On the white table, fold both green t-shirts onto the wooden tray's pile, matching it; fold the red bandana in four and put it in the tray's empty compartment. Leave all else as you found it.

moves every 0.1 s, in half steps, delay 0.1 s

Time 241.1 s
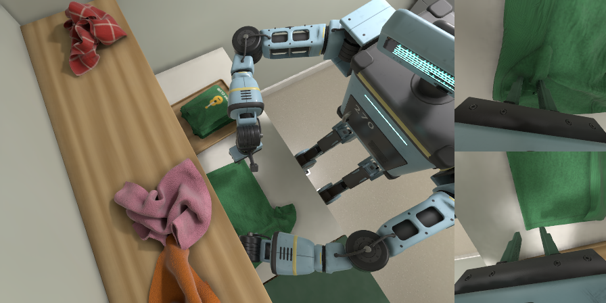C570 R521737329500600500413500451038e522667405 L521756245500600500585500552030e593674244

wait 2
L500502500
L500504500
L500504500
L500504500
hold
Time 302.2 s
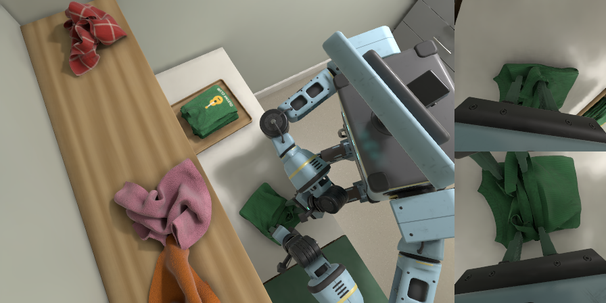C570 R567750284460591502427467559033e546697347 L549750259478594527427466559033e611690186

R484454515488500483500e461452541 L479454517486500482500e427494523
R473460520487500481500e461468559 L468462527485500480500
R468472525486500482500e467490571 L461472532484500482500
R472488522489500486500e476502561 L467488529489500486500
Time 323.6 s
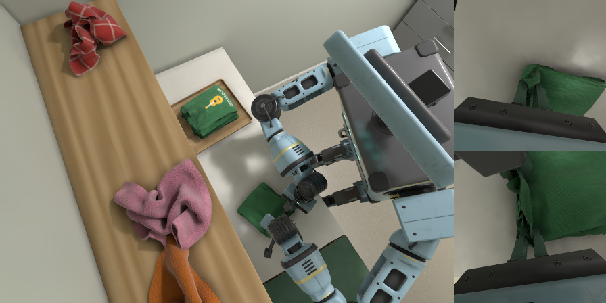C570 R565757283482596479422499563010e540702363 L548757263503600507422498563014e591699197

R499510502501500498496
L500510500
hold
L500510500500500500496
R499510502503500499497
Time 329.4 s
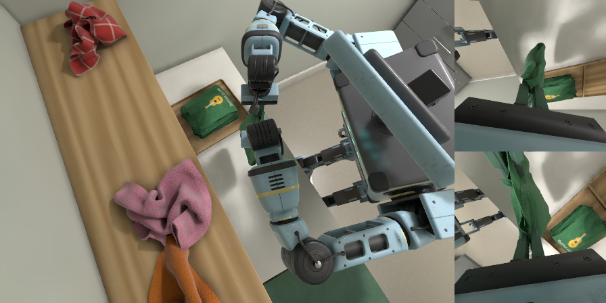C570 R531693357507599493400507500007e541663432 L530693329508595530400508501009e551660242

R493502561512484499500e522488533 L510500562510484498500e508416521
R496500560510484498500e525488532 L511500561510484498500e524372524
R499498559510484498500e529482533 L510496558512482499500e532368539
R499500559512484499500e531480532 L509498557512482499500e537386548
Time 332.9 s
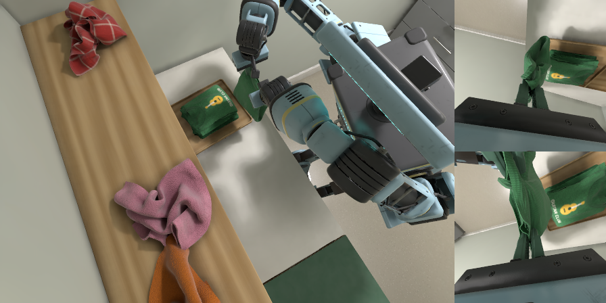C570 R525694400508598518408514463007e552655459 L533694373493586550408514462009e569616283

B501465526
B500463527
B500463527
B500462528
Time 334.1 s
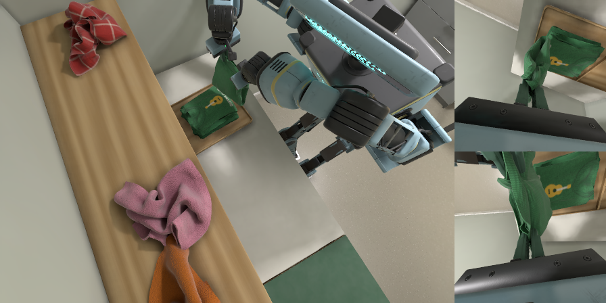C570 R502694415504598519419514443006e515655479 L516694391482587547419514443009e571616311

B500488509
B500493505
hold
hold
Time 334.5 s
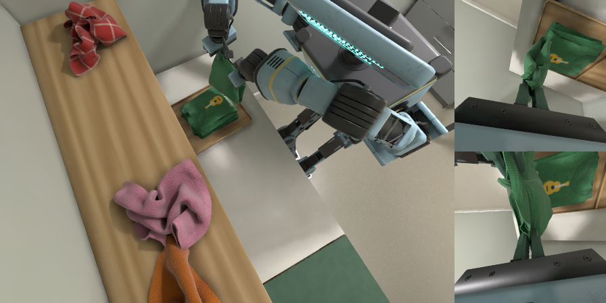C570 R499694417504598519420514442006e510655481 L514694393481587546420514441009e570616314

L501500498
hold
hold
hold
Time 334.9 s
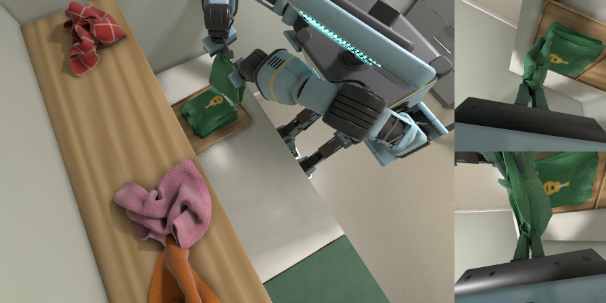C570 R499694416504598519420514442006e510655481 L514694393481587546420514441009e570616314

hold
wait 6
R501504503504502497500 L498502499503502499500
R501508503504506495500e500494500 L498506499504506495500
R501512503505508494500e500494500 L496510498505510494500
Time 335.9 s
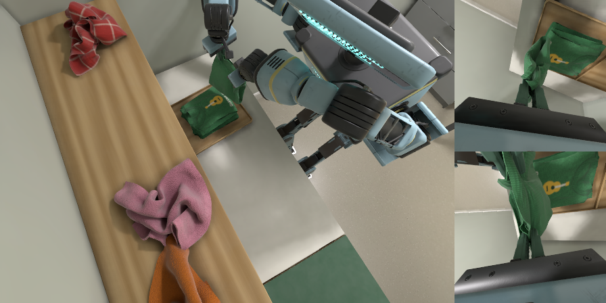C570 R499694416504598519420515443006e510655480 L514694393481586547420514442009e570616314

R503512504507510494500e499492497 L496512498506510492500
R503514504508510493500 L496512498506510492500
R503514504508510493500 L496512500508512493500
R502516505508512493500 L496514500508512493500
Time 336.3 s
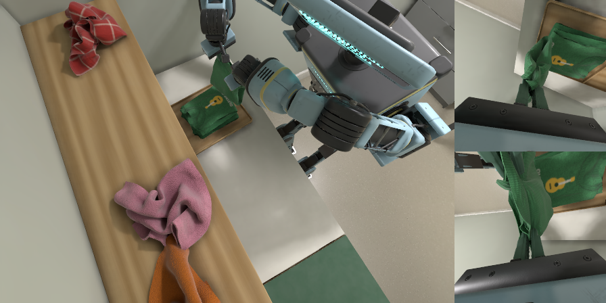C570 R500696417511597523416521449006e509654479 L513697393490585551417521449009e565623310

R502516505506512492500e499496497 L496514498508512493500
R503514504506510492500e498494495 L496512498506512492500
R503512504508510493500e498492495 L496512498506510492500
R503510504507508494500 L496510498505508494500
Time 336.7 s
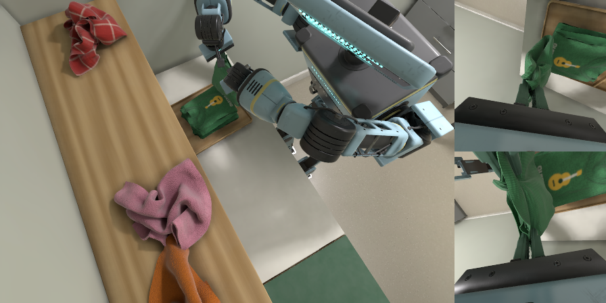C570 R500700418518595526414528458006e508654478 L512700393500583556414528458009e561632307

R501508503504506495500 L497506496504506495500
hold
L500500500
hold
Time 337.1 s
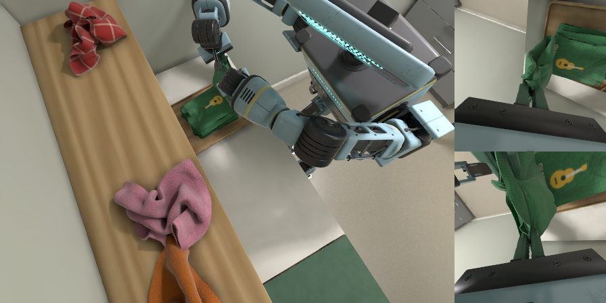C570 R501701418523593528413532463006e508653477 L511702393505581558413532463009e559637306

hold
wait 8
R500502500
R496508498 L497506496
R493516497501502498500 L493514492501500498500
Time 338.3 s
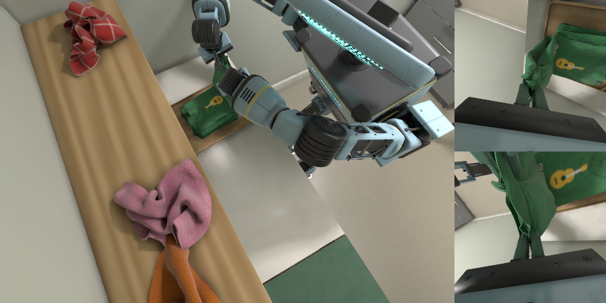C570 R501701418523593528413532463006e508653477 L511702393505581558413532463009e559637306

R487524494502502496500 L487520490502500496500
R483528490502500496500 L484524486504500497500
R478526485504498497500 L481522484504498497500
R477520483503496499500 L480520482504496497500
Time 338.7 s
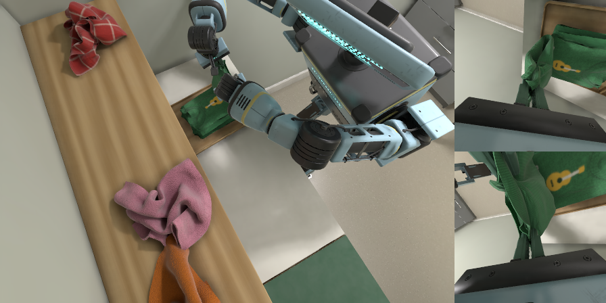C570 R498706416525593528414535464006e506655475 L509706391507580559414534463009e557641306

R475516482504494500500 L480516482503496499500
R475516484504494500500 L480514482503494499500
R474516481504494500500e489486471 L478512481504492500500
R474516481504492502500e490482469 L478514481504492502500
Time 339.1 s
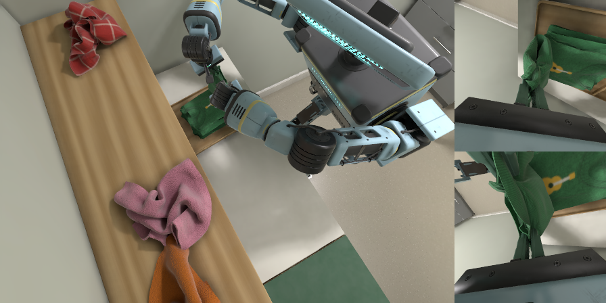C570 R493710412525592531415536461006e503656469 L504710387505579561415536461009e556645304

R474516481503492504500e490488469 L478516481502492501500
R473520483502492501500e490500473 L480518482502492501500
R473520483501492503500e491502476 L479518484501494503500
R475522484501494503500 L479520484499494502500
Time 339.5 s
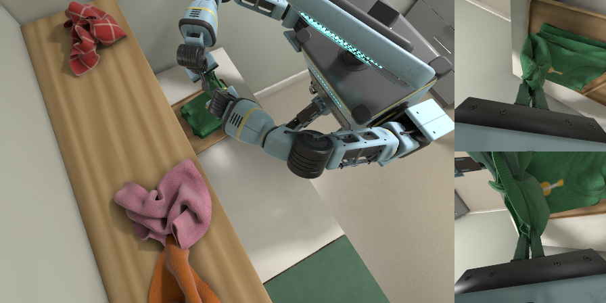C570 R487714408522591534417536457006e501654463 L500713384501578563417536457009e556649302

R475522484499494502500 L479520484499494502500
R476524484499494502500 L482522483499494502500
R477524483498494504500 L482522483497494501500
R475524482498496504500 L481522484497494501500
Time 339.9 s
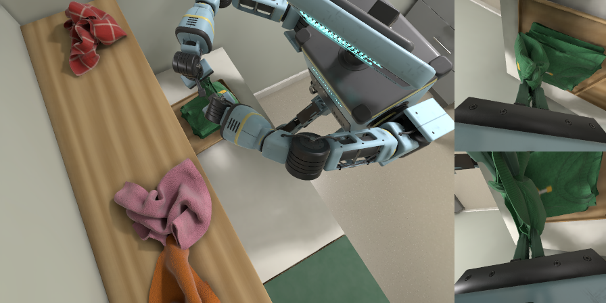C570 R482718405519592534418534453006e499655458 L496718380498579562418534454009e555651302

R476524484497496501500 L481522484497496501500
R476524484497496501500 L481524484497496501500
R476524484498496499500 L481524484
R478526485 L481524484498496499500
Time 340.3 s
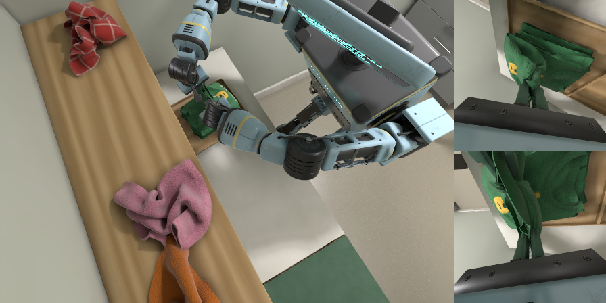C570 R477723401518593533419533451006e498658453 L492723377496580560419533451009e554655303

R478526485499496497500 L481524484499496497500
R478526485 L483524485500496496500
R478526485501496498500 L482526487500496496500
R478526485502496496500 L482524487500496496500
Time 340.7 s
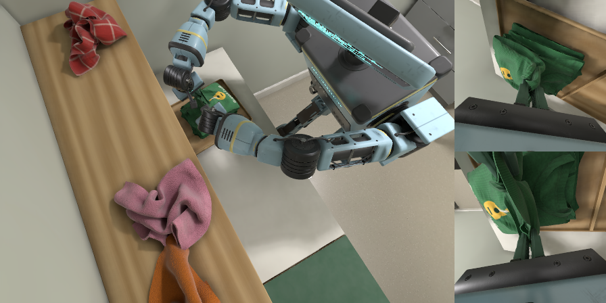C570 R473728398519593532421534449006e496661448 L488728374496580560421534449009e553660305

R480528486502496496500 L483524485500498496500
R482526487500496496500 L484524486502498496500
R485520491 L486520491502496496500
R487514494 L492514494
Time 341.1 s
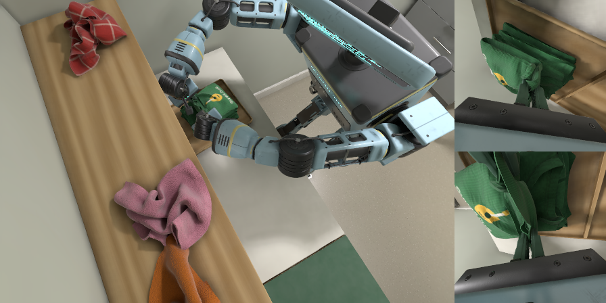C570 R469734395522592533424537447006e495665441 L485734372498580560423537448009e552666307

L495506496
hold
hold
hold
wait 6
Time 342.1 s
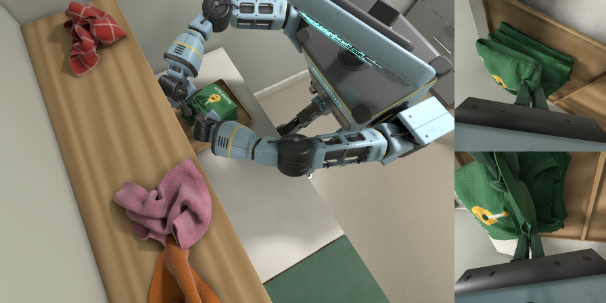C570 R468735394522592533424537447006e495666440 L484735371498580560424537447009e552668309

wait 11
R500502500500500500540 L500500500498500499538
hold
hold
hold
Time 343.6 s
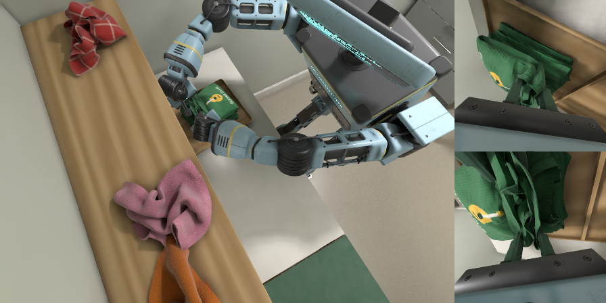C570 R468735394522592533423537447036e495666440 L484735371498580559424537447038e552668309

R500498500
hold
L500500500
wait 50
Le502518492
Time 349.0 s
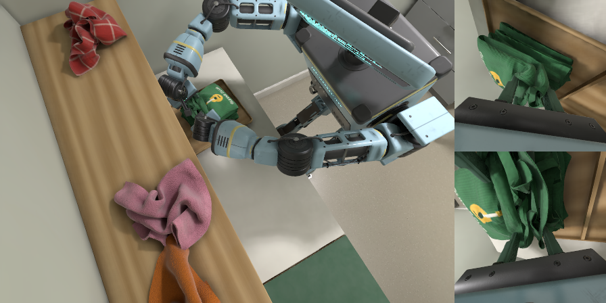C570 R468735394522592533424537447046e495666440 L484735371498580559424537447047e552668309

Le502532486
Le504534486
Le504532491
L500498500e503532493
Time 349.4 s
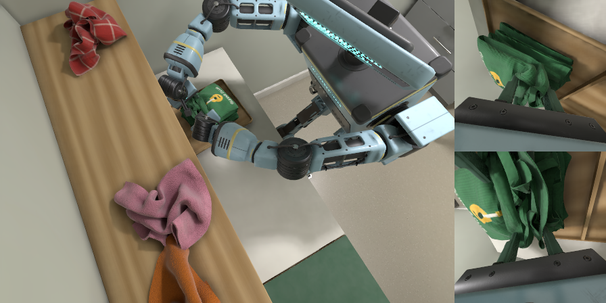C570 R468735394522592533424537447046e495666440 L484735371498580559424537447047e553673307

R500502500 L500500500e505534494
Le506536496
L498498499e506534501
Le505534503
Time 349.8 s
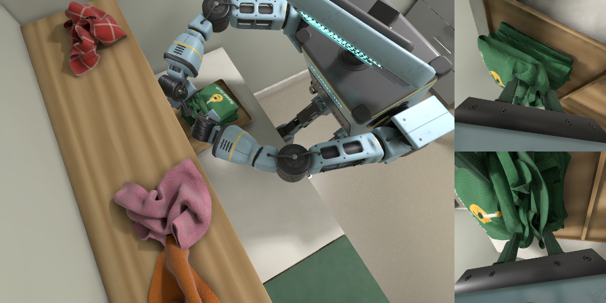C570 R468735394522592533424537447046e495666440 L484735371498580559424537447047e554680306

L500500500502500501500e505534504
L500500500e506534507
Le506532510
Le505534513
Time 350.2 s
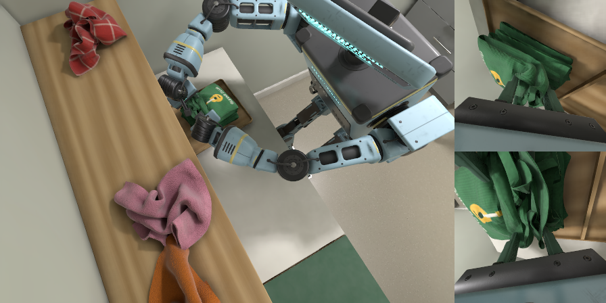C570 R468735394522592533424537447046e495666440 L484735371498580560424538447047e555688306

Le506532516
R500498500 L500500500e506530516
R498494499496500505500 L498496499495500506500e505518503
R498490499490500511500 L499492497490500513500
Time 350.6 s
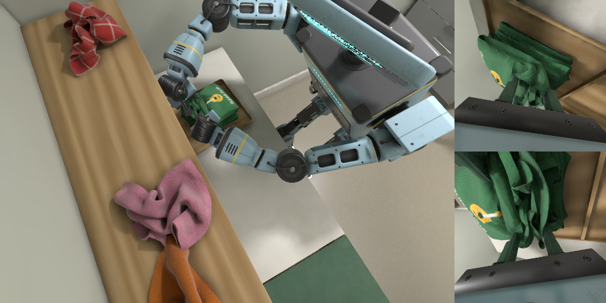C570 R468735394522592533424537447046e495666440 L484735371498580560424538447047e556694309

R496480500485500517500 L499480497485500517500
R497474501482500520500 L501474498482500520500
R499466502479500521500e510474558 L503468499481500522500
R503462504479498521500e514472560 L507464503479498521500
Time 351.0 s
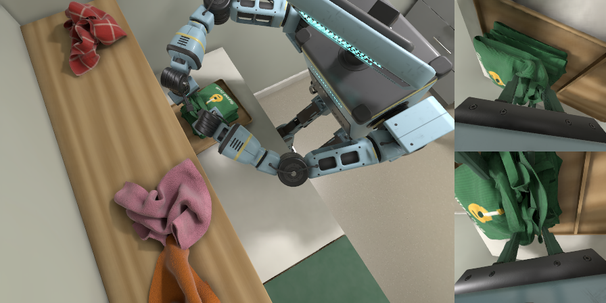C570 R467731394511597524420523444046e496663448 L483731371488585551420523444047e557694305

R507462508479498521500 L514464509478498518500e501488487
R516464514478498518500 L521466516478500518500e505526518
R527476524481500513500 L530478521482500514500e512564541
R532484526484500510500 L533484524486498511500e516568552
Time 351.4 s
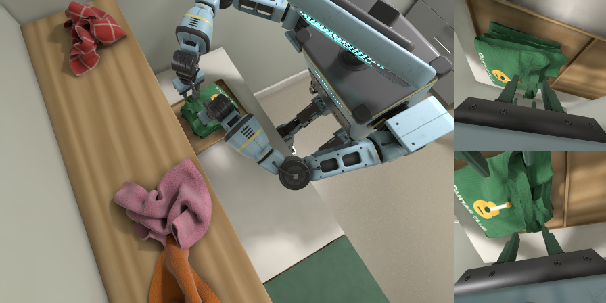C570 R469724396496600508419501441046e500658462 L486724372475589538419501442047e557694304

R530494521490500506500 L527494517490498506500e513550544
R522496515 L520498514494500504500e510530531
R510500507497500501500 L510500507e504514515
hold
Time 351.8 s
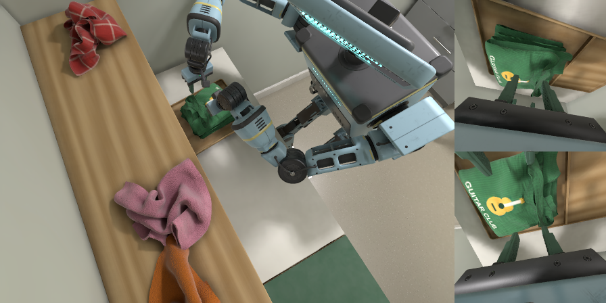C570 R475721400490599500419492441046e505658473 L492721376469590531419492442047e560705312

hold
hold
hold
R504504500502500501460 L504506502498500499460
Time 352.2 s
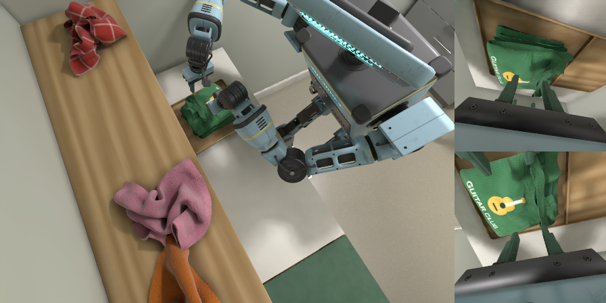C570 R475721401490599499419491441046e505659474 L492721377469590531419492442047e560706313

R506510501502500501460 L505510503497498501460
R508516502499500502460 L505516503499498502460
R508518502499500502471 L505518503499500502468e510518507
R508520502 L505520503
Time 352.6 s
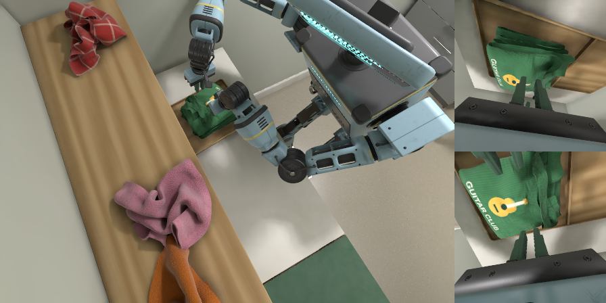C570 R476724401489599500420490441008e505659474 L493724377468590529420491441011e561707313

R504520500499500502500 L505520504497500501500
R502522501 L502524501
R502520501 L500522500
R500522500 L501522498
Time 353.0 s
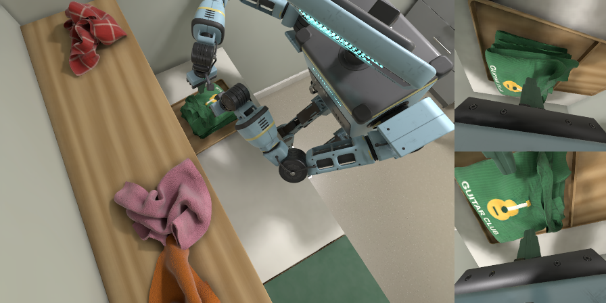C570 R477728401488599499420490441000e505661474 L494728378468590528420490442000e563710314

R498522499 L500522500
R500522500 L500522500
R500520500 L500520500
R500516500 L500516500
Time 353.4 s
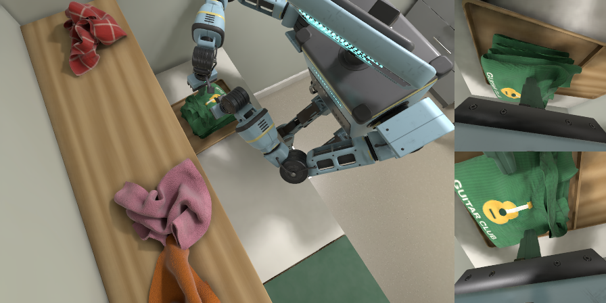C570 R477733401488599499420490441000e505663474 L494733378468590528420490441000e564712313

R500510500 L500512500
R500506500
hold
hold
